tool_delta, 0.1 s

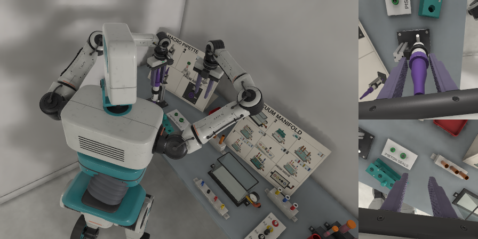R 254 888 989, 0 100 0, 86 0 -51, 42. L 41 984 1139, 0 100 0, -74 0 -67, 46. Base. Camera 1154, 12 74 67, 99 -16 0

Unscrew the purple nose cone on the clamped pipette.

R500500500 L499500500500500557500 B500500500
